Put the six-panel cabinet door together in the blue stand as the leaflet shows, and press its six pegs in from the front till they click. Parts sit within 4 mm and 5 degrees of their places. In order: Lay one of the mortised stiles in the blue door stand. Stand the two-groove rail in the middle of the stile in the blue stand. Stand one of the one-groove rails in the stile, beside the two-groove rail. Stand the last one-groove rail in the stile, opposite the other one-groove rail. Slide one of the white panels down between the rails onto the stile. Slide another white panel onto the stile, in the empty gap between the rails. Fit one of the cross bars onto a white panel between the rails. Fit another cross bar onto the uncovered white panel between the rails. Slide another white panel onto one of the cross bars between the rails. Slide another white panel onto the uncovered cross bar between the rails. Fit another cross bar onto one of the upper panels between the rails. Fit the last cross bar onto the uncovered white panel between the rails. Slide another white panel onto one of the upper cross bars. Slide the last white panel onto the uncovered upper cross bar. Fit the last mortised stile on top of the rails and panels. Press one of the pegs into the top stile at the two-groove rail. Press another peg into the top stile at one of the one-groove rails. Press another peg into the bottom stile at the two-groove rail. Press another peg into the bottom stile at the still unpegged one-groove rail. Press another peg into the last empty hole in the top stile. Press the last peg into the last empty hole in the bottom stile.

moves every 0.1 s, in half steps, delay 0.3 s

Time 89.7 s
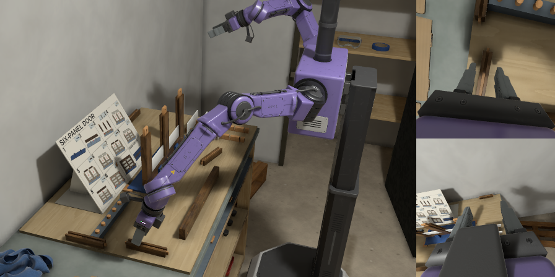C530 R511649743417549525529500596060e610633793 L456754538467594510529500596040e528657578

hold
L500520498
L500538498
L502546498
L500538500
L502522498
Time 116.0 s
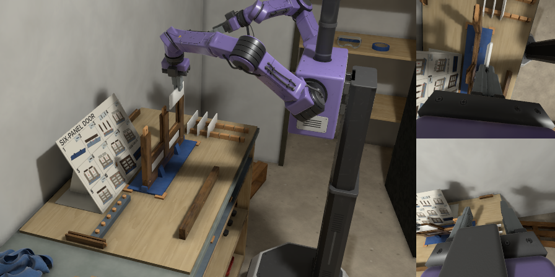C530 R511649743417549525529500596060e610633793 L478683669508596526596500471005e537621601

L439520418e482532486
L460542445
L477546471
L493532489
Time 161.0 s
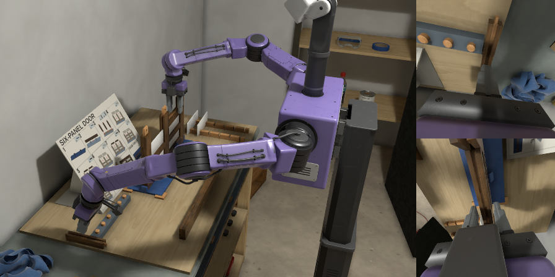C530 R476718693503600499404503529034e556652707 L409753545468594510471500404000e498664513

R505378509e509458489
R510368515e510454487
R517366528500500500488e513456490
R525370541e519454492
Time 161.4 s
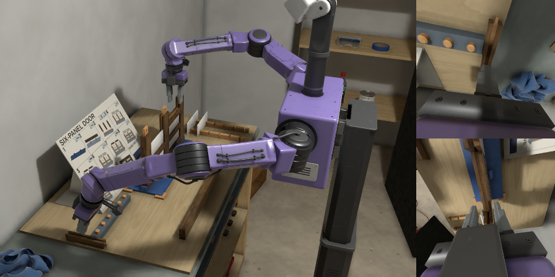C530 R476705693502600499404503528034e557647706 L409754545468594510471500404000e498664513

R535382559
R545398576
R557432594
R564472606
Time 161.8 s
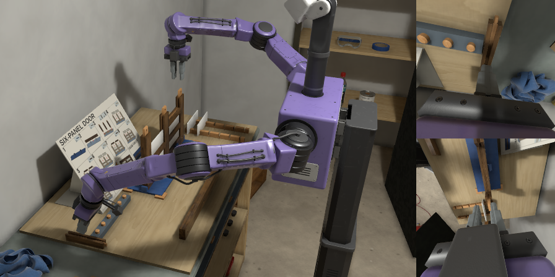C530 R479680698502600499404502528022e560639705 L409754545468594510471500404000e498664513

R565520609e556526549
R560562600e558546555
R550594585
R542612572502502500500
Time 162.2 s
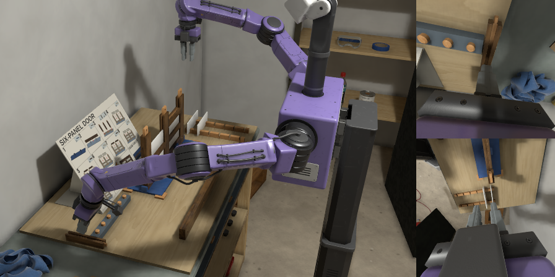C530 R489669715502600499404502529022e567635708 L409754545468594510471500404000e498664513

R535622559
R530626548
R523630539
R520634533e522556521
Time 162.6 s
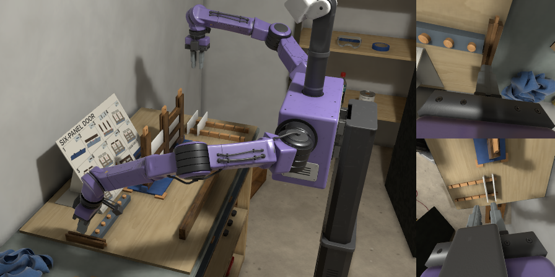C530 R498686731502600499404502529022e577644717 L409753545468594510471500404000e498664513

R515638526e516556516
R512638520500500502500
R508636515
R507634511
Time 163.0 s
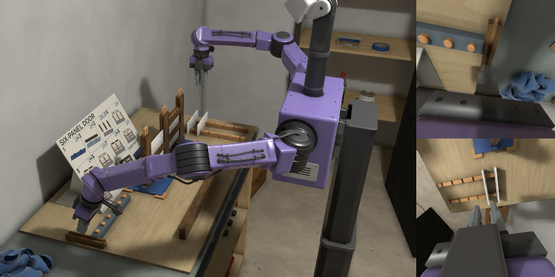C530 R502710738502600499404502529022e583653722 L409753545468594510471500404000e498664513

R503616504
R502592502
R500556500
R500528500
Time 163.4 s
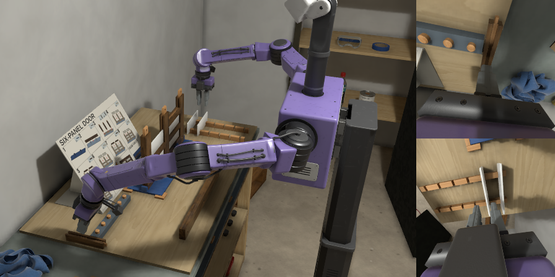C530 R504735741502600499404502529022e583662724 L409753545468594510471500404000e498664513

hold
hold
hold
L500510500
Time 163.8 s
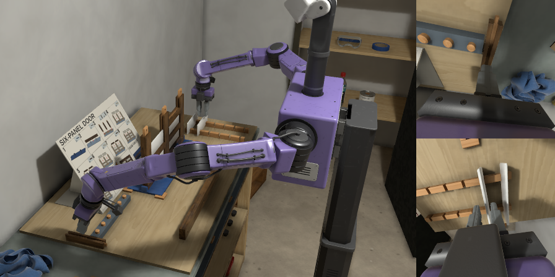C530 R504746741502600499404502529022e581665723 L409754545468594510471500404000e498664513

L500520500
L500524500
L500518500
L498512498
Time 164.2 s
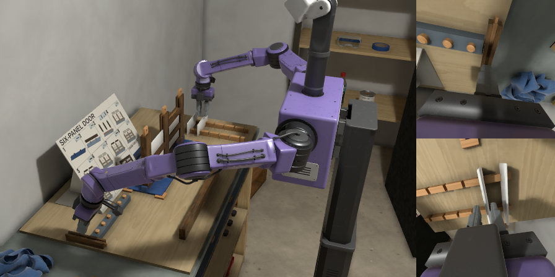C530 R504745741501600499404502529022e581665723 L409754545468594510471500404000e498665513

L498508496
L497504492
L496504485
L494504479
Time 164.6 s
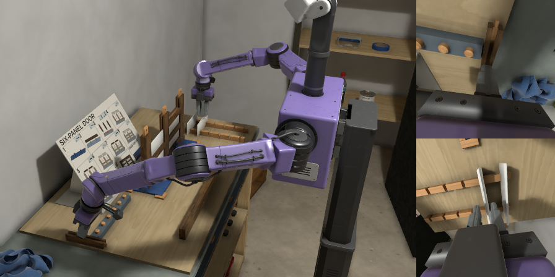C530 R504745741501600499404502529022e581665723 L409758545468594510471500404000e497667514

L494502479
L496498485
L499490492500500500534
L502480496e508488485
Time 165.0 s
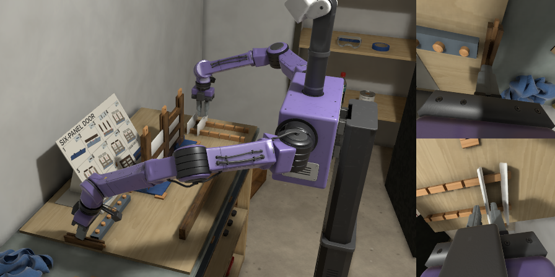C530 R504745741501600499404501529022e581665723 L409758542468594510471500404000e497668514

L507472495e509484479
L507478495
hold
hold
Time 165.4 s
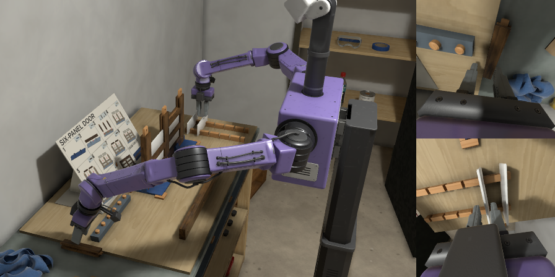C530 R504746741501600499404502529022e581665723 L408756541467594510471500404034e498667512

hold
hold
L511480491495500489510
L527464477491500477500
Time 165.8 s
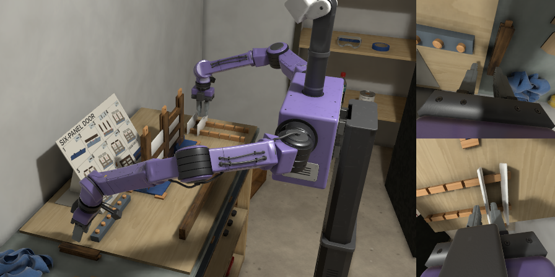C530 R504745741501600499404502529022e581665723 L409754540468594510471500404034e499665510

L552472456485498458500
L567502444482498447500
L556530454485500456500
L529544475491500473500
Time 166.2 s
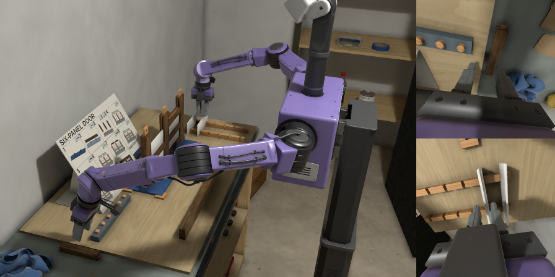C530 R504745741501600499404502529022e581665723 L412750538476597507471500404044e499664510

L509536493
hold
L502502500
hold
